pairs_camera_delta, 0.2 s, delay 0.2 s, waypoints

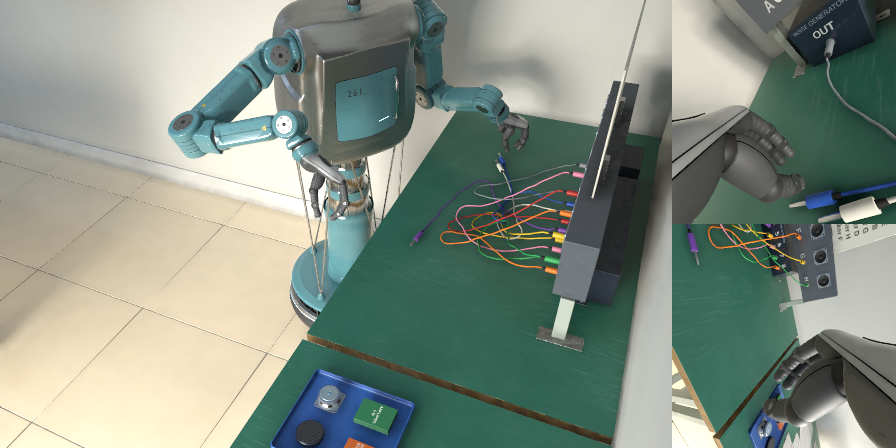R -23 -25 1470, -11 99 13, 96 14 -23, 24, tips 15 27 124, 21 67 125, 4 66 125. L 559 -243 1989, 6 74 67, -92 30 -24, 24, tips 15 -27 124, 21 -66 125, 4 -66 125. Base. Camera 1114, -4 -78 -62

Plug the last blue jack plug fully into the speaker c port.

R: position x=+0 y=+0 z=+0 rotation rx=-0.2 ry=+0.0 rz=+0.0 grip=+1 thumb thumb_x=+0 thumb_y=+0 thumb_z=+0 index index_x=+0 index_y=+0 index_z=+0 middle middle_x=+0 middle_y=+0 middle_z=+0 | L: position x=+0 y=+1 z=-3 rotation rx=-0.1 ry=-2.1 rz=-1.6 grip=-1 thumb thumb_x=+0 thumb_y=-1 thumb_z=+0 index index_x=+0 index_y=-1 index_z=+0 middle middle_x=+0 middle_y=+1 middle_z=+0 | base forward=+0 left=+0 turn_left=+0.0
